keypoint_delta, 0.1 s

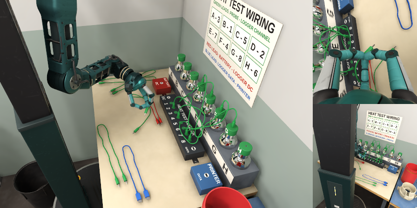R -31 655 735, 47 77 -42, -69 62 38, 0, tips 0 -10 137, 5 3 135, -9 5 137. Base. Camera 797, 1 65 76, 100 -1 0

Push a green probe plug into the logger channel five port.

R530498486526475496517499518t500521482i478487476m525485472 B500500500
